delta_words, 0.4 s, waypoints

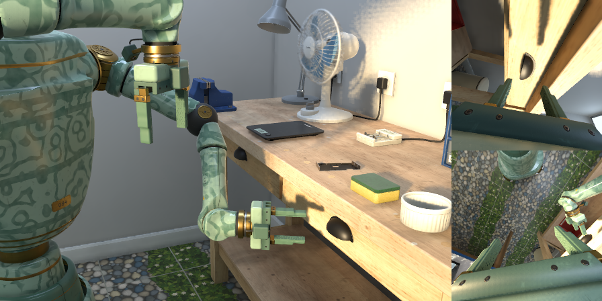R -113 202 795, 0 100 0, 42 0 91, 110. L 177 499 979, 99 1 -11, 1 -100 1, 59. Camera 548, 0 30 96, 100 1 0

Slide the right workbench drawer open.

R right 0 L right 60 up 1 near 4 tipaway 0
